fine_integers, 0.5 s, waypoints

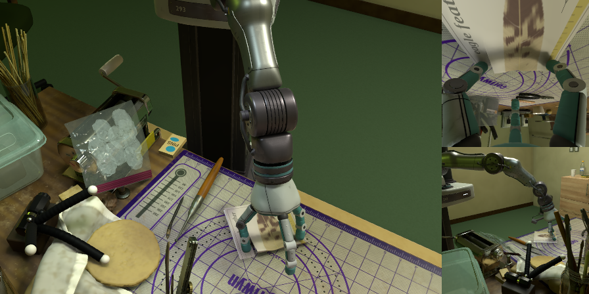R 589 257 27, 37 18 -91, 2 98 20, 93, tips 0 -52 124, 49 28 123, -45 26 123. Camera 988 254 618, -71 -16 -68, -22 98 0
58888,25678,2734,866,27568,2704,9286,0,-5166,12355,4866,2810,12340,-4464,2577,12343

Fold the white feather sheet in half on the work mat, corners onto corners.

59406,26814,2839,647,27045,3088,5744,0,-3494,12285,3350,1896,12315,-2906,1640,12235
